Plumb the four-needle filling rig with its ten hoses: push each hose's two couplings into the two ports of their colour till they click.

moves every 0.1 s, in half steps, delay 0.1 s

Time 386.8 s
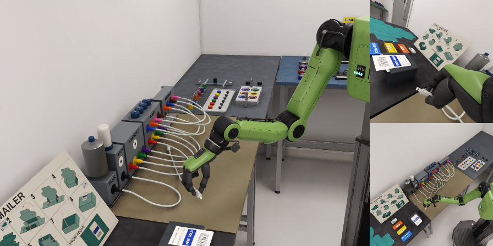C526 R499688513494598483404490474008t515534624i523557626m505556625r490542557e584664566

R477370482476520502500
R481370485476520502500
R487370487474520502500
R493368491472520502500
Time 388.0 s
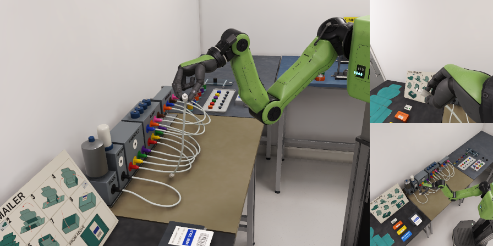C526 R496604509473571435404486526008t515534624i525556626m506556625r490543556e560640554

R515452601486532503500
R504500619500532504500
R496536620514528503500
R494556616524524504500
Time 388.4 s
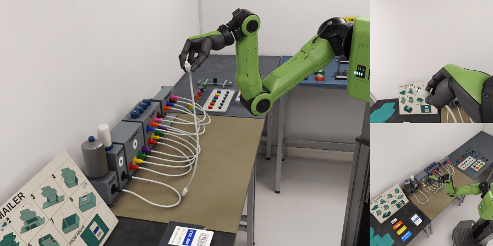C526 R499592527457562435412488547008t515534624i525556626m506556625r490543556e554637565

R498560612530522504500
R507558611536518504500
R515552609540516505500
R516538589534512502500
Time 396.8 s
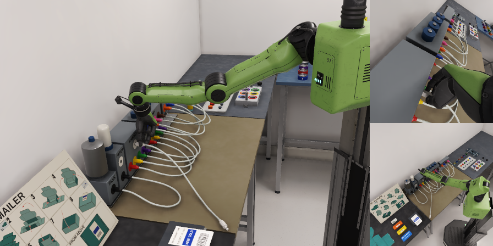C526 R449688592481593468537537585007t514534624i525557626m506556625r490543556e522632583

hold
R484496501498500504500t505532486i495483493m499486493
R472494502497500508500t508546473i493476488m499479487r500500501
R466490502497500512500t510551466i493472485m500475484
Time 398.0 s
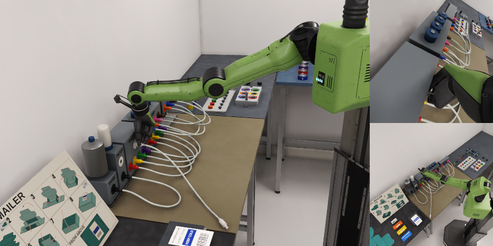C526 R446688592479592466536540584006t510537623i524558626m505557625r490543555e520626582

R486494501502498502500t510539479i496478490m500480489r500499502
R500498502502498496500t506512495i499495496m500497496r500499505
R502500502t504492501i501507499m501508500r500496507
R504498502500500498500t505489501i502509499m501510500r500498507
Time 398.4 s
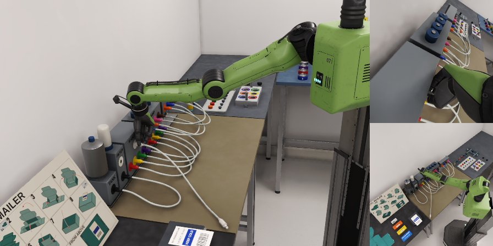C526 R446688592481592467536538585008t511536623i522560626m505559625r490541559e520628582

Rt505488501i501508500m501510501r500500506
R504494504t501494501i501504500m501504500
R505480508502500500500t500499500i501500500m501500500
R511460515506500500500t499501500i500499500
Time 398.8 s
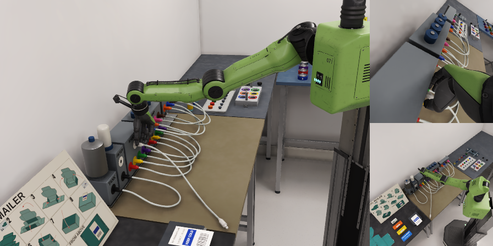C526 R447687593481593467537538585029t516525625i524568625m506569625r490540566e521628583

R519450515512496507500
R530454506513490511500
R541468483513476513500
R545484461511460511500
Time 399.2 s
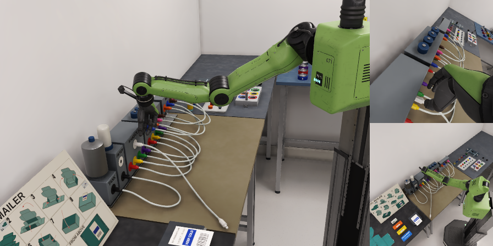C526 R451677596477594474530532590027t515526624i524567625m506568625r490541566e526636588

R540504441508448507500
R531516430504444500500
R529522426502442498500
R531522426502442498500
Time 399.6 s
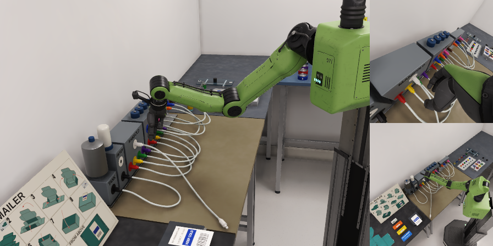C526 R460678583484594471494529596027t515526624i524567625m506568625r490541566e537649589

R535522428502442498500
R537520430502442500500
R541522433502442500500
R543522435504442502500
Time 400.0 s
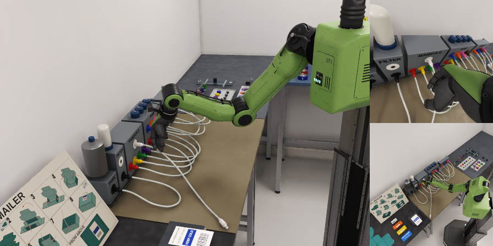C526 R468683569498595469454527585027t515526624i524567625m506568625r490541566e545657585

R544524437504442502500
R546524439504442504500
R546526441506442506500
R548528443505442508500
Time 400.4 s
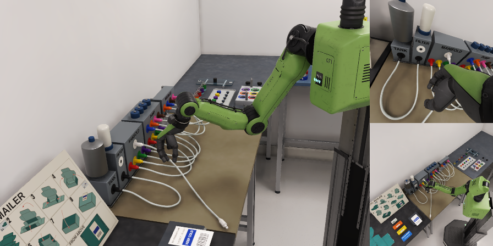C526 R478688556508596473422523559027t515526624i524567625m506568625r490541566e555665582

R550528447507442511500
R550530449507444511500
R549532451507444513500
R549532451509444517500
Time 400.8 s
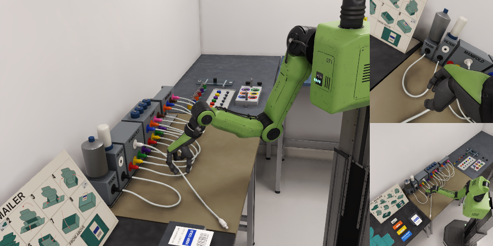C526 R488694546510598483403514522027t515526624i524567625m506568625r490541566e568671578

R549528455509446521500
R549522459511450521500
R542516467509458519500
R532512474507468515500
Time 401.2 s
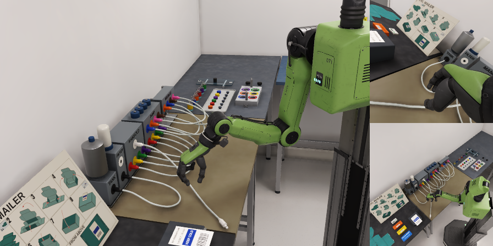C526 R498699538501600492401499484027t515526624i524567625m506568625r490541566e584675575

R519506485505482508500
R506502494
hold
hold
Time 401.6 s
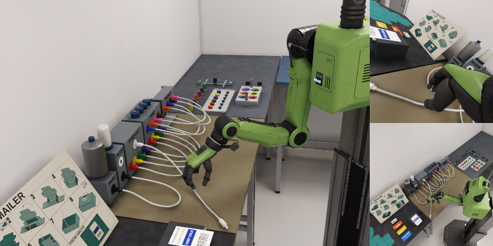C526 R501701536496600496404495473027t515526624i524567625m506568625r490541566e591676573

hold
hold
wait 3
B498500505
B494500518
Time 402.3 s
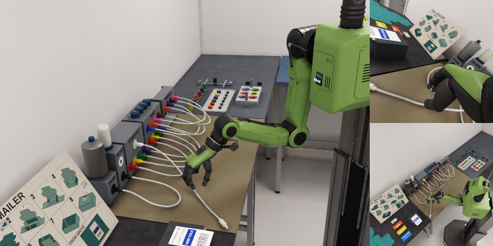C526 R501701535496600495404495473027t515526624i524567625m506568625r490541566e590676573

R502500498 B487500537
B481499552
R504498498 B478499559
B479499558
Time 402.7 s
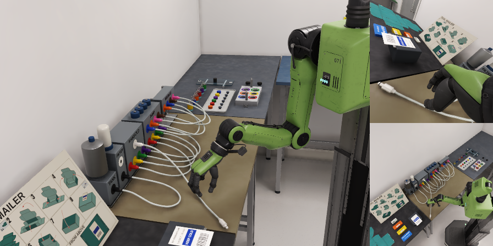C526 R508701523497600495408495462027t515526624i524567625m506568625r490541566e592676571

B483499549
B488500534
B495500514
R498502500
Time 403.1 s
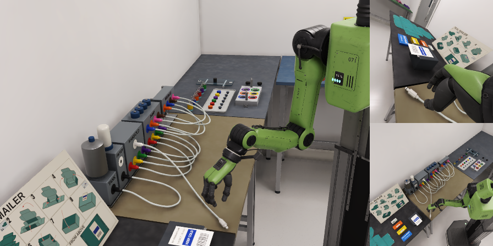C526 R517701511497600494413495451027t515526624i524567625m506568625r490541566e594676568

hold
hold
hold
hold
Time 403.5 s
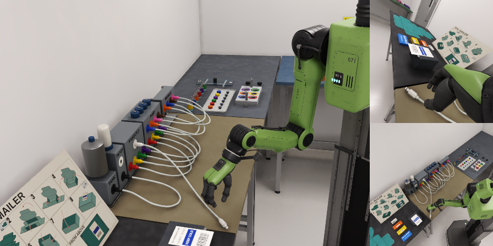C526 R517701511497600494413495451027t515526624i524567625m506568625r490541566e594676569

R503522484498500498500t500503500i500499500m500498500
R504546470494498496500t501510498i499496499m500495498r500500498
R504552468t500504499i500498500m500498499r500500499
R504548476496498498500t500498500i500500501m500501500r500499500
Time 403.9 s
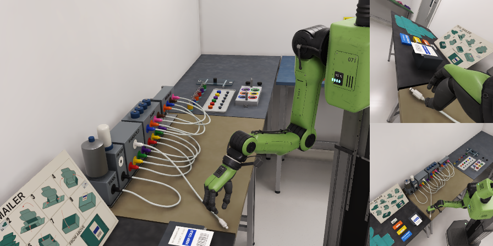C526 R517707507499600492413495451018t516532623i523565625m506564624r490541565e595676566

R503542486i500502501
R502534494i500501500r500500501
R500520498
hold
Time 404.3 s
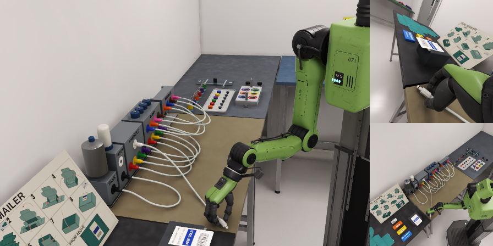C526 R518715504500600491414495450023t515528624i524566625m506566625r490540566e597676565

hold
Rt500503501i500496500m500497501
Rt500504500i500495500m500496500
Rt500505500i500495500m500495500
Rt500506500i500495500m500495500
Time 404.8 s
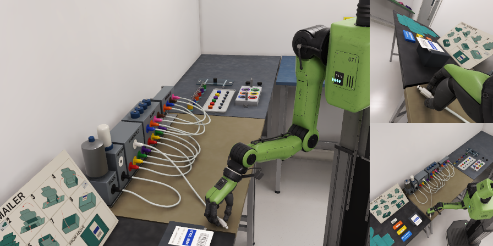C526 R518715504500600491414495450020t515529625i524563625m506564625r490540566e597676564

Ri500495500m500495500
Rt500505500i500494500m500495500
Rt500500499i500500499m500495500
Rm500495500
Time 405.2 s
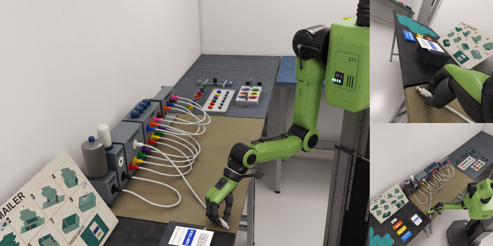C526 R518715504500600491414495450011t515532625i524559626m506557625r490540566e597676564

Rt500504499i499497499m500500499
Rt501513497i499493499m500498498r500500499
Rt502520495i498490498m499495497r500500497
Rt502524492i498488496m499491496
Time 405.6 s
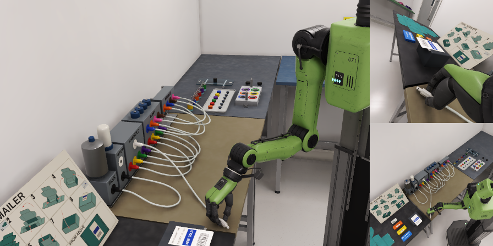C526 R518715504500600491414495450010t515532624i524558626m507556625r490540566e597676564

Rr500500497
Rr500500497
Rm499490496r500500497
Rr500500497
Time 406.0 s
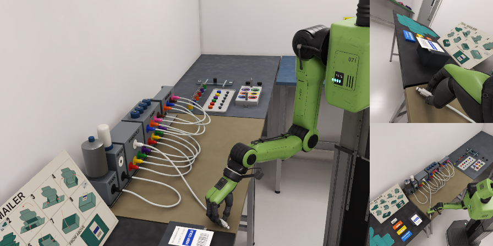C526 R518715504500600491413495450008t515534625i524558626m506555625r490540562e597676564

hold
R498498502500502500500i497488496r500501497
R494470500496508494500
R486438499493518489500
